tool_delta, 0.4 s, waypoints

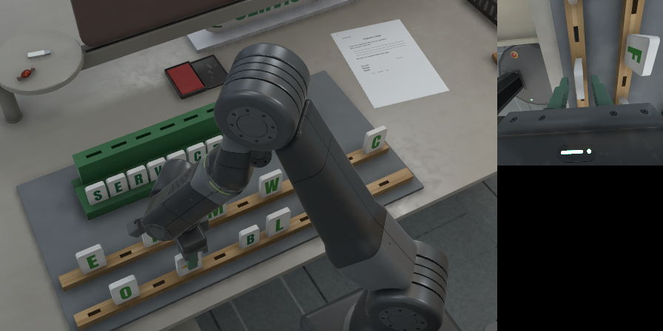R -121 1135 678, 0 100 0, -46 0 89, 36. Base. Camera 1223, 0 78 62, 100 0 0

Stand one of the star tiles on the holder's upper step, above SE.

R499500514 B500500500
